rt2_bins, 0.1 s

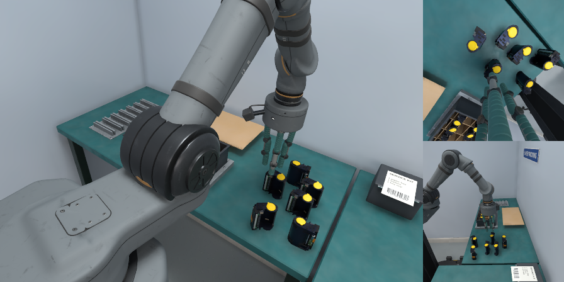R 588 -51 114, 0 1 -100, -16 -99 -1, 33. Base. Camera -7 -240 613, 68 45 -58, 57 -82 4

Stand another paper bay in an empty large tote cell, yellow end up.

0 130 122 128 129 129 125 190 128 128 128
